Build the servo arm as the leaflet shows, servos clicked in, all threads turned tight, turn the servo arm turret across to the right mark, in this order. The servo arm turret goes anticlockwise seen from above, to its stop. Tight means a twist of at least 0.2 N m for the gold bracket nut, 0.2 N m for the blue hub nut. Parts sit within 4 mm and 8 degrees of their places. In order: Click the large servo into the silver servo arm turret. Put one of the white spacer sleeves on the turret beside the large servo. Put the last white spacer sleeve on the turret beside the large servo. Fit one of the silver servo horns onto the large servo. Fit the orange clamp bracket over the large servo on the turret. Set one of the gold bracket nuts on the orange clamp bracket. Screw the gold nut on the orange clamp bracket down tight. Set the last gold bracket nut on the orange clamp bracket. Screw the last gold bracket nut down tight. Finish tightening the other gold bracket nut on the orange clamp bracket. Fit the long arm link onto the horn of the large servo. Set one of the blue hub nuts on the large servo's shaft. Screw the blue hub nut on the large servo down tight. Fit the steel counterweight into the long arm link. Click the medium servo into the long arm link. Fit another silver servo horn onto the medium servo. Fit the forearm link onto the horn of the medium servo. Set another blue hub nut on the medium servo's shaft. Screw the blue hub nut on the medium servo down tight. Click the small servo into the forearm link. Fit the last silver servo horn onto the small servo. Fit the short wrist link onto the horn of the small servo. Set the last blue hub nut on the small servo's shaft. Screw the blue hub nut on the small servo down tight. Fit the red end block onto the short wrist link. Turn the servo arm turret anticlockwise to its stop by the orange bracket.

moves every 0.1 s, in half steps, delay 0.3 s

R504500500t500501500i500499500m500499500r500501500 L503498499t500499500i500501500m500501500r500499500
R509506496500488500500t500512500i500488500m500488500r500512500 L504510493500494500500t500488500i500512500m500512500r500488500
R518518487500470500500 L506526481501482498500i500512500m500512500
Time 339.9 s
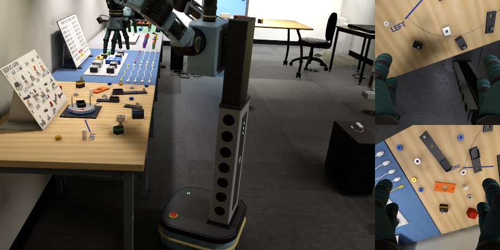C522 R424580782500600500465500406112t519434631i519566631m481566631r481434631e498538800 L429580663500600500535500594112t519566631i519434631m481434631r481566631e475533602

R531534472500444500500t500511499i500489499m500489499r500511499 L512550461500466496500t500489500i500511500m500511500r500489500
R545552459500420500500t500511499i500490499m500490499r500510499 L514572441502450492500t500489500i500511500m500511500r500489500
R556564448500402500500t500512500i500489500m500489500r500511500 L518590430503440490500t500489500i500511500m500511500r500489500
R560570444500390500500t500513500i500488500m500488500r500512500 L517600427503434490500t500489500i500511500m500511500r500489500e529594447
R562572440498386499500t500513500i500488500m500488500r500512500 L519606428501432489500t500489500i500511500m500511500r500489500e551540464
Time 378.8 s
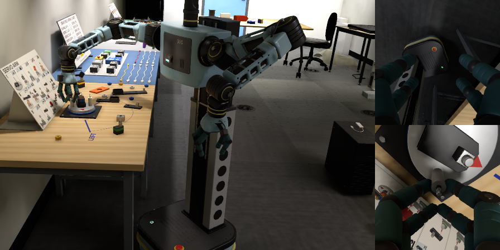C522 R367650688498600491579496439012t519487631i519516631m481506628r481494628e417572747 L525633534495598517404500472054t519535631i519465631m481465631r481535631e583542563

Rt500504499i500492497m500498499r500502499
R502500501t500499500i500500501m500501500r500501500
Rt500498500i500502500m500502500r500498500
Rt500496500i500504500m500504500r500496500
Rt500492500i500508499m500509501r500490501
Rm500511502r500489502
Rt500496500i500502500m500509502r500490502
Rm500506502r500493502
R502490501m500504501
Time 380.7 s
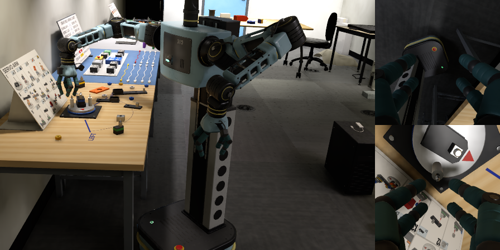C522 R367640688498600491579496439028t519478631i519522631m481521631r481478631e418571749 L526633534495598517404500472054t519535631i519465631m481465631r481535631e583542563

R493480546
R486474584501500503500
R481476615
R476484640
R474492652502500501500
R473498658504502502500
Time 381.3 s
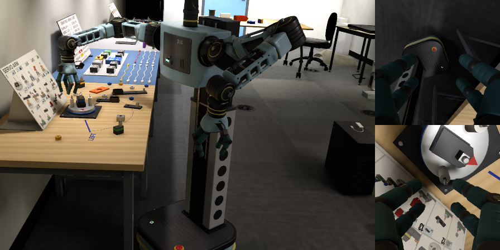C522 R366638694498600491579496439039t519473631i519527631m481527631r481473631e421571751 L525633534495598517404500472054t519535631i519465631m481465631r481535631e583542563

R472502660
R474514657e530508516
R475530650503500504500e518510510
R479558634
R480578617
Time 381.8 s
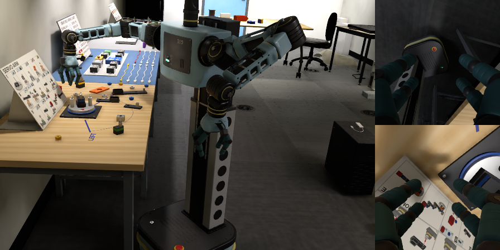C522 R360636723496600492579498439040t519472631i519528631m481528631r481472631e431572759 L525633534495598517404500472054t519535631i519465631m481465631r481535631e583542563

R484580592504500502500
R488568568
R493542542
hold
hold
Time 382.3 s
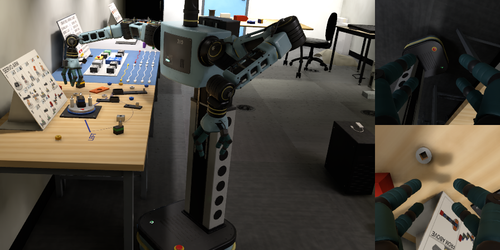C522 R355648749496600492579498439040t519472631i519528631m481528631r481472631e431573759 L526633534495598517404500472054t519535631i519465631m481465631r481535631e583542563

hold
R502500501
hold
R502506501
R502518501502500501500
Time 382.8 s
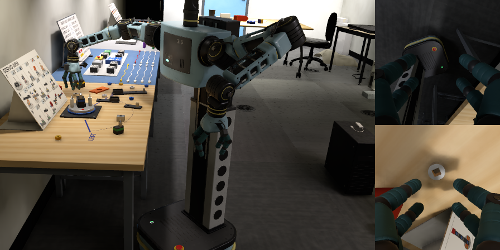C522 R354653755495600493579499439040t519472631i519528631m481528631r481472631e429573758 L525633534495598517404500472054t519535631i519465631m481465631r481535631e583542563

R501530503
R501540503
R500542500
R500540500
R500530500
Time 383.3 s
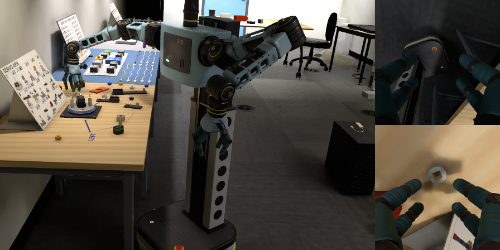C522 R354655755495600494579500438040t519472631i519528631m481528631r481472631e428573757 L525633534495598517404500472054t519535631i519465631m481465631r481535631e583542563

hold
R502506501
hold
hold
Rt500506500i500494500m500495500r500506500
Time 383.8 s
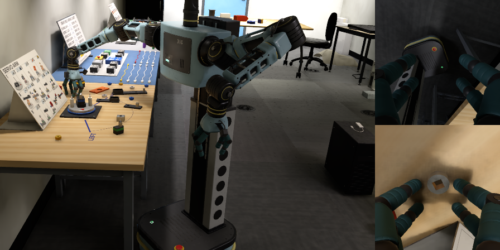C522 R354663755495600494579500438040t519472631i519528631m481528631r481472631e425574754 L525633534495598517404500472054t519535631i519465631m481465631r481535631e583542563

Rt500512500i500488500m500489500r500512500
Rt500512500i500488500m500489500r500512500
R503500499t500506500i500495500m500490500r500505500
Rt500500499i500500499m500496500r500504500
Rt500505498i500495498r500503499
Rt500509497i500488496m500494497r500509497
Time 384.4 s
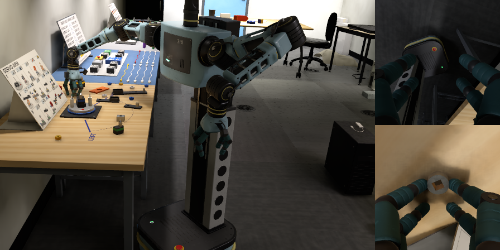C522 R354663755495600494579500438024t519481632i519521632m481519631r481482631e425574754 L526633534495598517404500472054t519535631i519465631m481465631r481535631e583542563

Rt500513496i500482494m500488495r500514494
R502496501t500513495i500480493m500487494r500513494
R504480497m500492496r500508496
R506460489499498502500t500512496m500496498r500504498
R515438465499490502500t500511496
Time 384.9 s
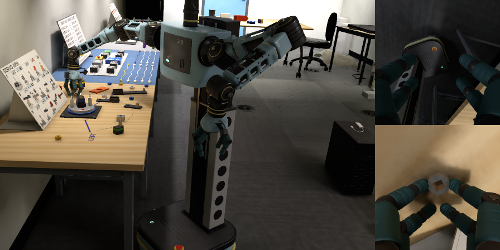C522 R354663755495600494579500438023t519482631i519521631m481511629r481491628e425574754 L525633534495598517404500472054t519535631i519465631m481465631r481535631e583542563

R525426441500482500500
R535418414500476500500
R543420396500472500500
R548430383500468500500e528502515
R552442376500464500500e518504510
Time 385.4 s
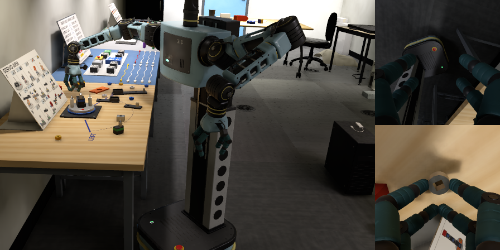C522 R356654749495600493582501443022t519483631i519521631m481507627r481495627e430573758 L525633534495598517404500472054t519535631i519465631m481465631r481535631e583542563

R555452370499462497500e504504502
R556456369499462497500
R555458366499462497500
R555460366498462499500
R555468370498462499500
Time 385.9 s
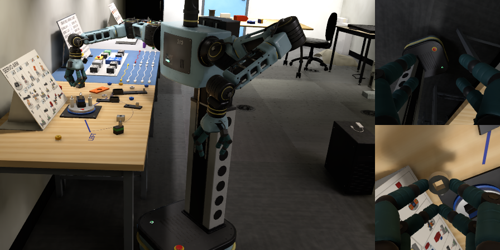C522 R366641725496600493593502464022t519483631i519521631m481507627r481495627e436573762 L526633534495598517404500472054t519535631i519465631m481465631r481535631e583542563

R553476378498466499500
R545486397499470497500
R535494419499476497500
R522498451
hold
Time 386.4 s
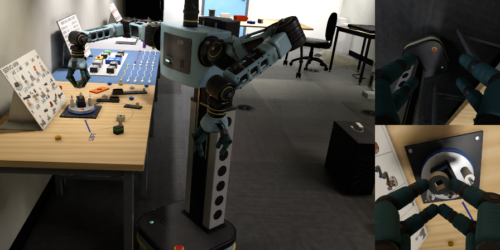C522 R376634699497600493599502488022t519483631i519521631m481507627r481495627e431572759 L526633534495598517404500472054t519535631i519465631m481465631r481535631e583542563

hold
hold
R503500499498500499500
hold
R502500501
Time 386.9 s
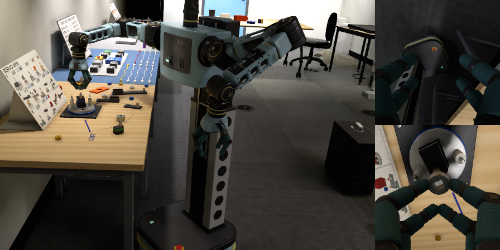C522 R380634690499600493600501496022t519483631i519521631m481507627r481495627e426571756 L526633534495598517404500472054t519535631i519465631m481465631r481535631e583542563

R501506503498498499500
R498518504496496498500
R498528504495496497500
R499532502496496498500
R501526503
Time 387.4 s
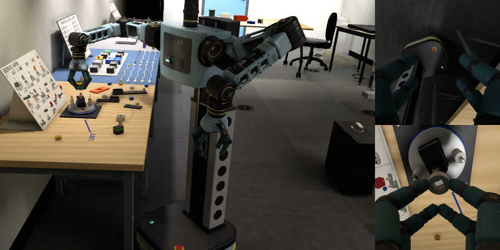C522 R380634690500600492600500497022t519483631i519521631m481507627r481495627e426571756 L525633534495598517404500472054t519535631i519465631m481465631r481535631e583542563

R502516501
hold
hold
hold
hold
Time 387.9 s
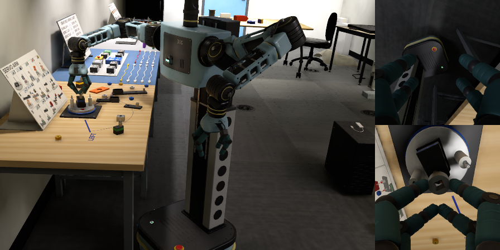C522 R380639690501599490600499499022t519483631i519521631m481507627r481495627e426571755 L525633534495598517404500472054t519535631i519465631m481465631r481535631e583542563

R501502503
R501510503502502501500
R503516504
R504516502
R504510502500500500500
R502504501
hold
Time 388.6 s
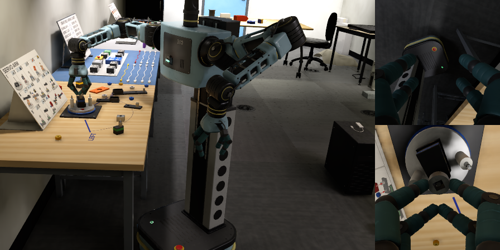C522 R379641691501600490600499498022t519483631i519521631m481507627r481495627e425572755 L525633534495598517404500472054t519535631i519465631m481465631r481535631e583542563

hold
R502506501
R502514501
R502520501
R502518501
R502512501
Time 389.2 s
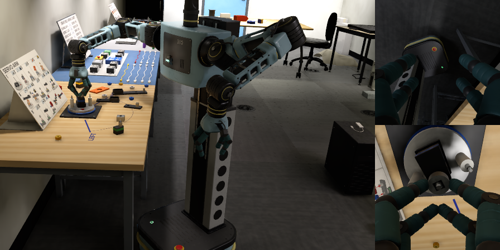C522 R380643691501600491600499498022t519483631i519521631m481507627r481495627e425572755 L526633534495598517404500472054t519535631i519465631m481465631r481535631e583542563

hold
hold
hold
Rt500508498i500485495m500497499r500503499
Rt500503500i500495499m500499500r500501500
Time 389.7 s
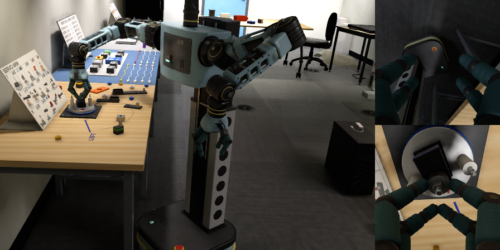C522 R380645691501600491600499498022t519483631i519521631m481507627r481495627e425572754 L526633534495598517404500472054t519535631i519465631m481465631r481535631e583542563

R502500501t500499500i500501500m500501500r500499500
Rt500497500i500503500m500503500r500497500
Rt500495499i500505500m500505500r500495500
Rt500491499i500509499m500513502r500485502
Rt500494500i500505500m500514503r500484503
Ri500501500m500512503r500486503
R502496501i500498500m500508502
R502488501r500495501
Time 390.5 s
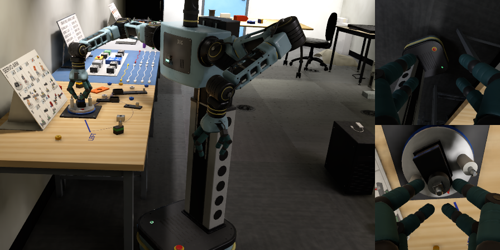C522 R379646691501600491600499498038t519474631i519528631m481516628r481485628e425572754 L525633534495598517404500472054t519535631i519465631m481465631r481535631e583542563

R502478501
R502468501m500502500
R502464501
R502472501
hold
